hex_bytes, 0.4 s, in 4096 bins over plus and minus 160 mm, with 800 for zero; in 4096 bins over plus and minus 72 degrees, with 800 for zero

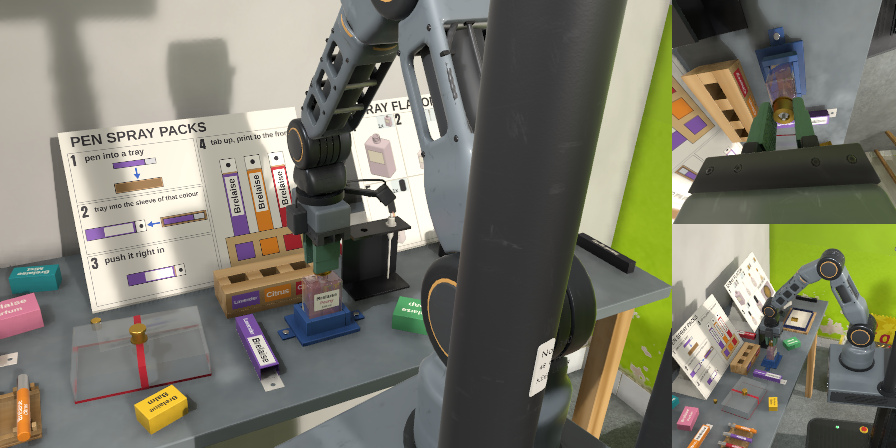R -16 460 811, 2 100 2, 43 1 -90, 24. Base. Camera 586, 1 44 90, 100 -1 0

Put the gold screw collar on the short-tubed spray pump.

8067FF82A8047D1800FFF800800800
